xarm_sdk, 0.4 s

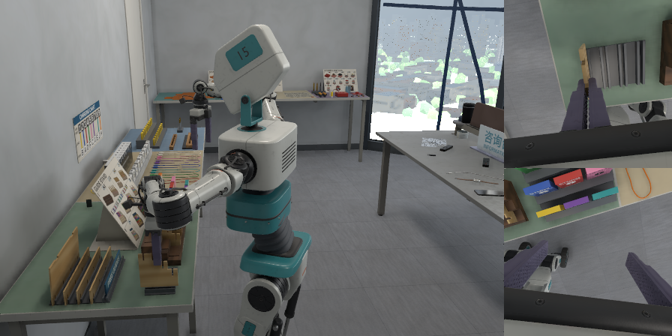R 450 -370 323, 0 0 -100, 0 -100 0, 128. L 277 327 120, 1 1 -100, 42 -91 0, 4. Base. Camera -471 1466 864, 33 -89 -31, -94 -34 0
right.set_servo_cartesian([450.3, -370.2, 322.9, -180.0, 0.0, 0.0])
right.set_gripper_position(850)
left.set_servo_cartesian([276.6, 327.4, 119.9, -180.0, -0.6, 24.9])
left.set_gripper_position(27)
base.move(0.0, 0.0, 0.0)

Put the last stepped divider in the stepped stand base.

right.set_servo_cartesian([450.2, -370.3, 322.9, -180.0, 0.0, 0.0])
left.set_servo_cartesian([291.4, 299.8, 198.7, -179.8, -0.5, 24.8])
left.set_gripper_position(1)
